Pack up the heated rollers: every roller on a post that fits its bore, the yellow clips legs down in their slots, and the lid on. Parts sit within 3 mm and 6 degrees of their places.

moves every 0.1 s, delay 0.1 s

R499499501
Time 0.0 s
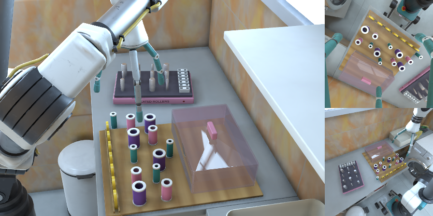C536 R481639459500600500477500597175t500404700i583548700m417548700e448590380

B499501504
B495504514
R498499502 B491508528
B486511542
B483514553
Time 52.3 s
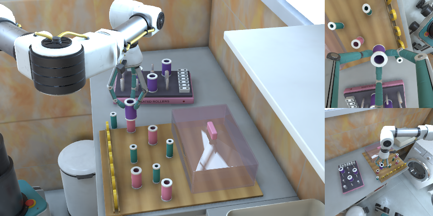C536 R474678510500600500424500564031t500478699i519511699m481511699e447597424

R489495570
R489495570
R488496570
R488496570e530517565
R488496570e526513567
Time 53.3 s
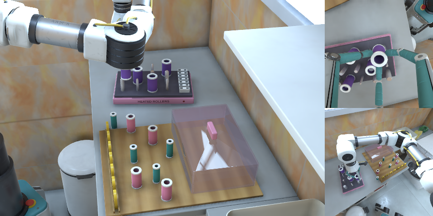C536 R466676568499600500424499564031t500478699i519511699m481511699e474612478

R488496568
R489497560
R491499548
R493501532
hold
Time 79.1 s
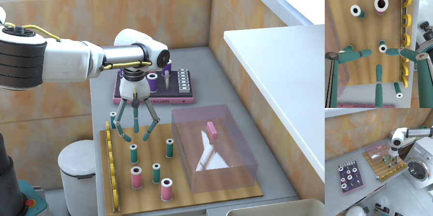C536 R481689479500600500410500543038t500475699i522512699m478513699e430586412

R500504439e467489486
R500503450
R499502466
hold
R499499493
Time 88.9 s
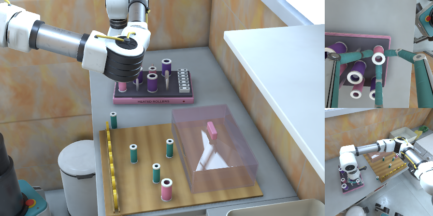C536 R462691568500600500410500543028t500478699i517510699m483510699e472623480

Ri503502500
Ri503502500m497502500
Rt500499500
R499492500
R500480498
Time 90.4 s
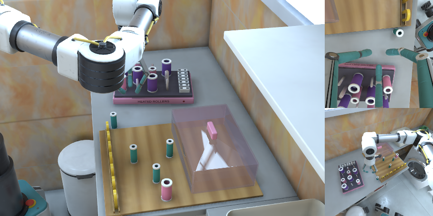C536 R473683533500600500410499543037t500475699i522513699m478513699e463609445

R519505433
R520505432
R520504432e462470461
R520504433
R520505433
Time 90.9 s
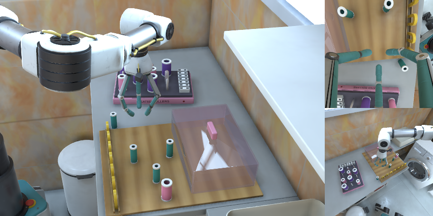C536 R482686505500600500410500543037t500475699i522513699m478513699e448596425

R520505433
R520505432
R520505432
R520505432
R520505432e480490489
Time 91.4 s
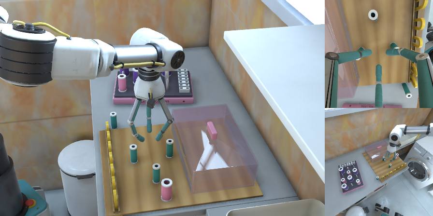C536 R491688478499600500410499543037t500475699i522513699m478513699e435586415

R520504433e484495491
R519504435e488499493
R517504442
R513503453
R509502467
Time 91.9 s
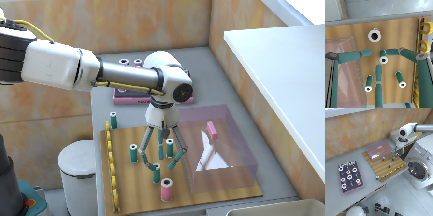C536 R500691451499600501410499543037t500475699i522513699m478513699e427583411

hold
R501499493
hold
hold
hold
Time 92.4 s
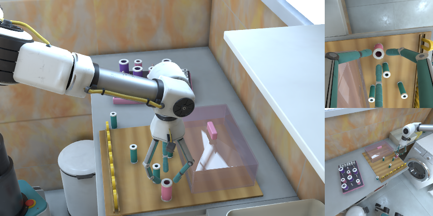C536 R502691442500600500410500543037t500475699i522513699m478513699e426582410

hold
hold
R499499502
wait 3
R499498501
hold
hold
R499506501t500497500i503501500m497502500
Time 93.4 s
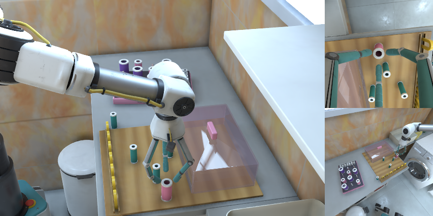C536 R503691442500600500410500543037t500475699i522513699m478513699e426582410

R499514500
R499519500
R500519500
R500513500
hold
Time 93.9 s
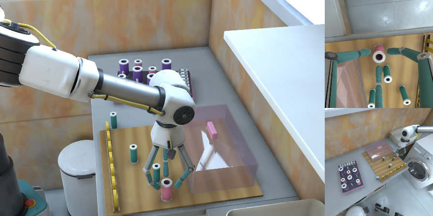C536 R503698442500600500410500543044t500472699i524514699m475514699e428584411

hold
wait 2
Rt500504500i496498500m504498500
hold
Rt500504500i496498500
Rt500504500i496498500m503498500
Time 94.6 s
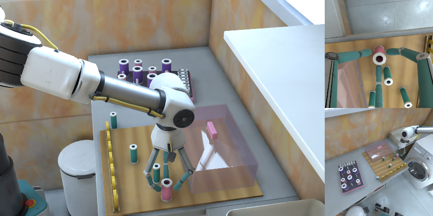C536 R503699442500600500410500543037t500475699i522512699m478513699e429584411

Rt500504500i496498500m503498500
Rt500504500i496498500m503498500
Rt500504500i496498500m503498500
Rt500504500i496498500m503498500
Rt500499500i500499500m503498500
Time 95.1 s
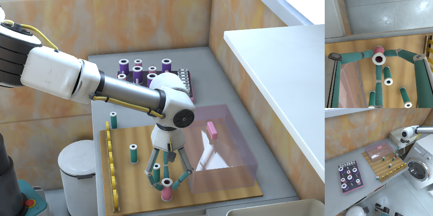C536 R503699442500600500410500543027t500480699i517510700m482510699e429584411

Rt500502499i496497498m503498499
Rt500507498i491494497m508496498
Rt500512497i485492495m512493496
R498492501m513493495
R498480501t500510497
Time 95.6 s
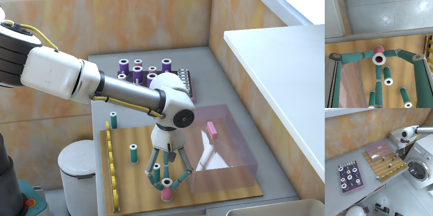C536 R503699442500600500410500543024t500482699i516509699m483509699e429584411

R498465504i486491495e494497497
R499451511500499500500e493495497
R499450526500498500500e499497500
R499460543500496500500e509501505
R499473558500495500500e520508510
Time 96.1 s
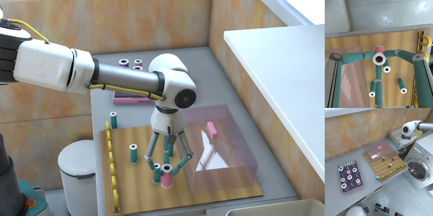C536 R503686445500600500409500542024t500482699i516509699m484509699e426582410

R500483566500495500500
R500489570500495500500
R499491571500494501500
R499492571500494501500
R499492571500494500500
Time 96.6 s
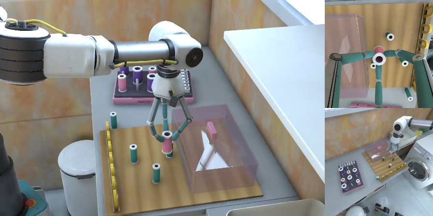C536 R503678471500600500407500536023t500482699i516509699m484509699e435586415

R499492571500495500500
R499491571500495500500
R499491571500494500500
R499491570500494499500
R499492570500494499500
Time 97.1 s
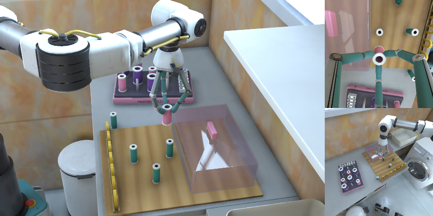C536 R503675500499600500404499528023t500482699i516509699m484509699e451598428

R498491570500495499500i486491495m513495496
R498491571500495500500
R499491571501495500500e529521557
R499491571501494500500e526517559
R499491570500494499500e523514561
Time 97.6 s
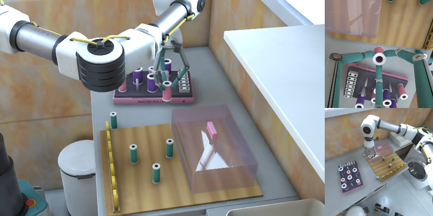C536 R503672529499600500402499520024t500483699i516509699m484510699e465610450

R498491570500494499500e520511563
R498492570500494499500
R498492570500494499500
R498491570500494499500
R499495568500495499500
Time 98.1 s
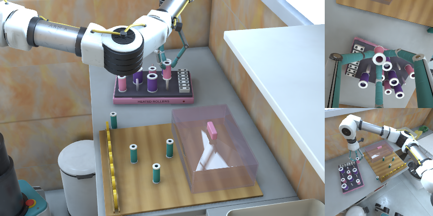C536 R504670558499600499401499512024t500483699i516509699m484510699e473614476

R499502564501495499500m512493496
R498511550501496500500
R498519531
R498519514
R499513504
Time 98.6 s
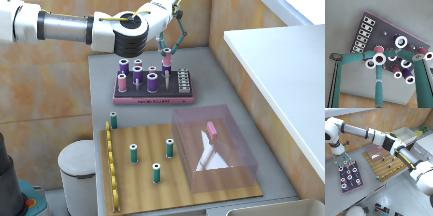C536 R504672581499600500400499505023t500482699i516509699m484509699e475615499

R499505501
R499501500500500499500
R498499500
hold
hold
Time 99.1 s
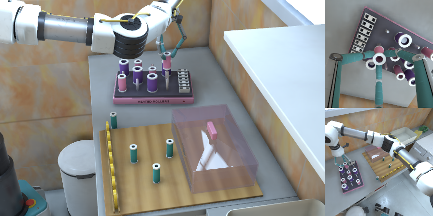C536 R504676583500600500400500505023t500482699i516509699m484509699e474617499

Re502491499
Re503483498
Re504476497
Re504473497
Re503474497
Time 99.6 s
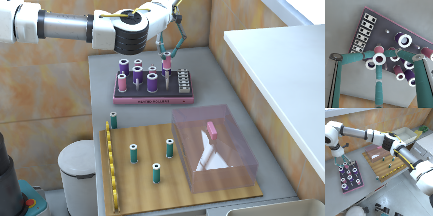C536 R504675583500600500400500505023t500482699i516509699m484509699e475613499

Re502474497
Re501476499
Re501475501
Re500476500
R499499500
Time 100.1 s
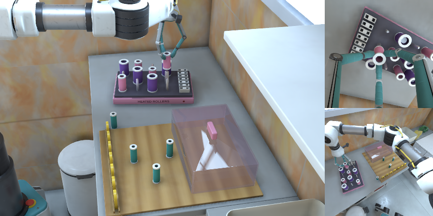C536 R504675583500600500400500505023t500482699i516509699m484509699e476602498

hold
hold
hold
hold
R498502499
R498506498
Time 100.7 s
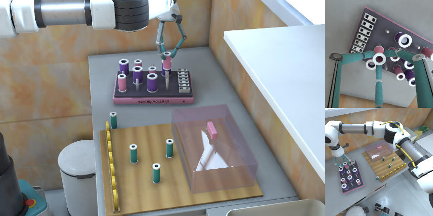C536 R504676583500600500400500505023t500482699i516509699m484509699e476597498

R498509498
R498510499
R498513500
R498517500
R499522500
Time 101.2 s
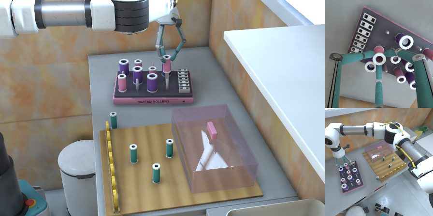C536 R504679582500600500400500505023t500482699i516509699m484509699e476599498

R499526500
R499525500
R498521500
R498512500
hold
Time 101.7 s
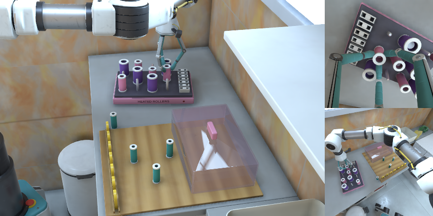C536 R504689582500600500400500505023t500482699i516509699m484509699e476603499

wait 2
R499499500
hold
Rt500505499i493496498m506497498
Rt500499500i500500501m501500500
Ri501500500m499500500
Rt500498500i501501500m499501500
Rt500498500i502501499m498501500
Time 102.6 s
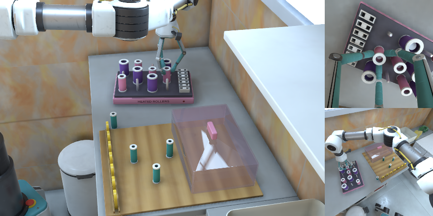C536 R504691582500600500400500505027t500481699i517510700m483510699e476604499

Rt500497500m498501500
Rt500496500i504502500m496502500
Rt500496500
hold
hold
R498491499
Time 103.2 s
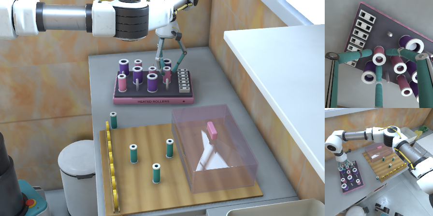C536 R504691582500600500400500505037t500475699i521512700m478513699e476604499

R497479498
R489471489500502500500
R478472473500505500500
R467481458500508500500
R460493448500510500500
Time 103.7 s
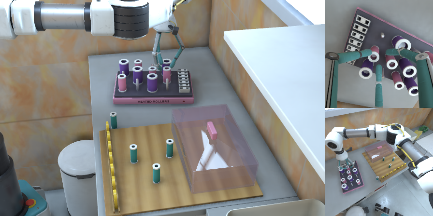C536 R500683577500600500400500508037t500475699i521512700m478513699e476601494

R456503444500510501500e493499440
R455508443499511501500e490500441
R454510443499511501500e487501442
R454510443500511501500
R454511443500510501500
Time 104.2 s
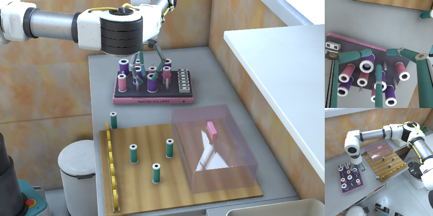C536 R483685555501600500403500523037t500475699i522512700m478513699e473600469

R454511443500510501500
R455511443499511501500
R455510444499511501500
R460510451499510501500
R468511461500507501500
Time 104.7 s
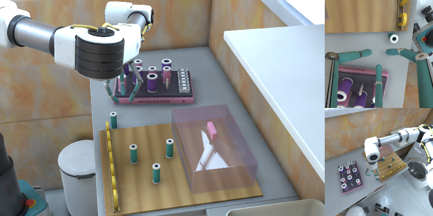C536 R465690531500600500407500538037t500475699i522512700m478513699e464602446

R478509474500505500500
hold
hold
hold
hold
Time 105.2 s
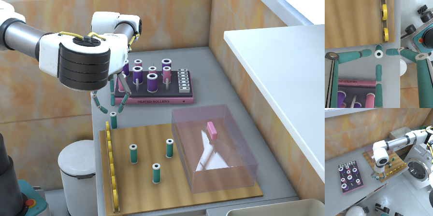C536 R458693523500600501410500543037t500475699i522512700m478513699e457602436

hold
hold
R499499500
R499500499
hold
hold
R498499500
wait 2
R498506501t500502500i496498499m503499500
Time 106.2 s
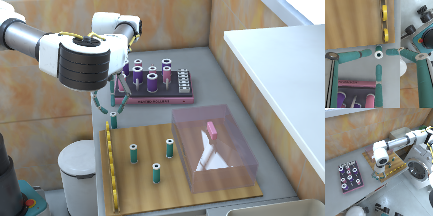C536 R458693522500600500410500543037t500475699i522512700m478513699e457602435

R498514501t500506498i491495497m508495498
R499519501t500501500i497498500m502499500
R499519501t500498501i503502501m498501501
R499513501
hold
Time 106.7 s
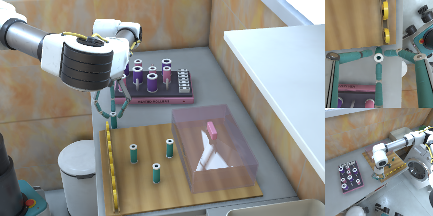C536 R458699522500600500410500543033t500476699i519511699m480511699e458603437

R498501501500500500500
hold
R498499500
hold
R499499500t500506500i496497500m505497500
hold
Rt500506500i496497500m505497500
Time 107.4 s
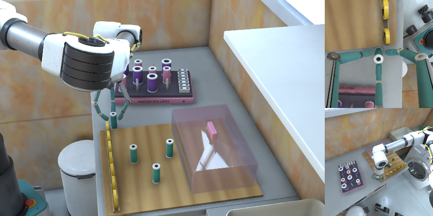C536 R458701523500600500410500543030t500478700i519511700m481511700e458604437

Rt500506500i496498500m505497500
Rt500506500i496498500m505497500
Rt500506500i496498500m505497500
Rt500502499i499499499m502499499
Rt500505498i493496497m507496497
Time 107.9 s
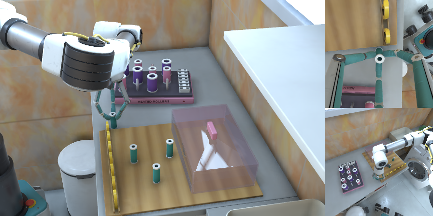C536 R458701523500600500410500543018t500486700i515509700m487508700e458604437

Rt500509496i488493495m512493495
Rt500511496i485491495m514492494
R498493500
R499481501
R501468506
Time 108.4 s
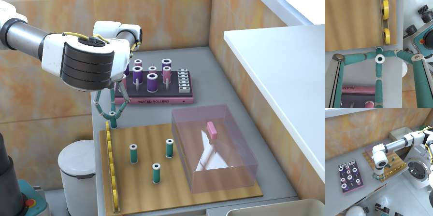C536 R458700523500600500410500543015t500487699i514508699m488507699e458604437

R506457516i485492494
R511457530e515492522
R517464544
R521473553
R523479558
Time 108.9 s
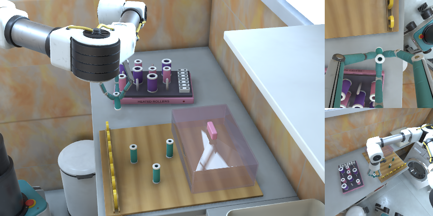C536 R463685533500600500410500543015t500487699i514508699m488507699e462601443

R523481560
R524482560e521493555
R523482560
R524482560
R524482560i486491495m514494495
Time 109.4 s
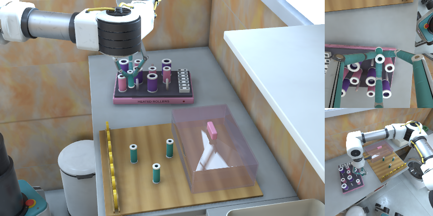C536 R473678557499600500410499543015t500487699i514508699m488507699e472599467

R524483560
R524483560
R523482560
R523486558e500494559
R521493555e497495555
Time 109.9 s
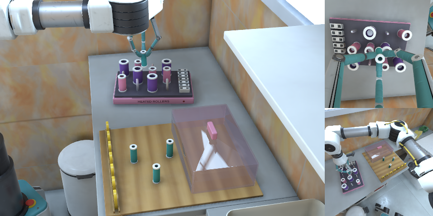C536 R484671582499600500410499543015t500487699i514508699m489507699e476597491

R517503544e496500544
R510513528
R504517513
hold
R499505500i485492494m513493495
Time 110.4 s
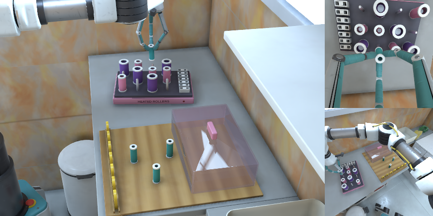C536 R489675596499600500410499543015t500487699i514508699m489507699e475597508

hold
hold
hold
R499503500
R499507499
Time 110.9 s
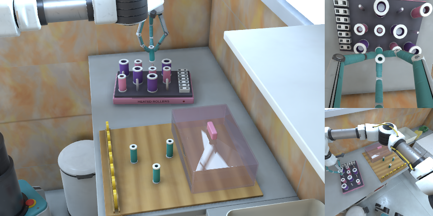C536 R490676596500600500410500543015t500487699i514508699m489507699e475597508

R499509499
R499510499
R499512500
R499516500
R500522501
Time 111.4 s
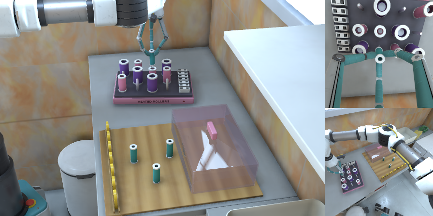C536 R490680596500600500410500543015t500487699i514508699m489507699e475599508

R500526501
R500525501t501509497i484493494
R499521500
R499512500
hold
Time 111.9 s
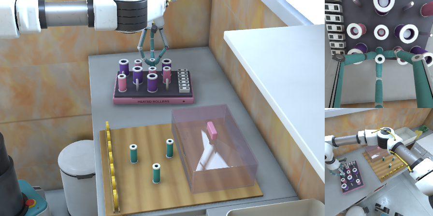C536 R490690596499600500410499543015t500487699i514509699m488507699e475604509

R499501500
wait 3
Rt500504499i492496498m507497498
Rt500501500i500500501m500500501
Rt500499500i501500500m499500500
Rt500498500i501501500m499501500
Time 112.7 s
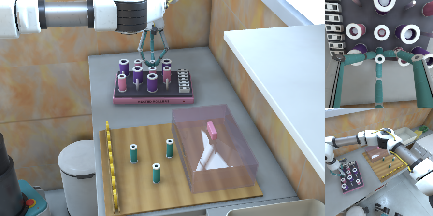C536 R490691596500600500410500543018t500487699i515509700m487508700e475605509

Rt500498500i501501499m498501499
Rt500497500i502501500
Rt500495500i504502500m495503500
Rt500495500
Rt500496500i501500500
hold
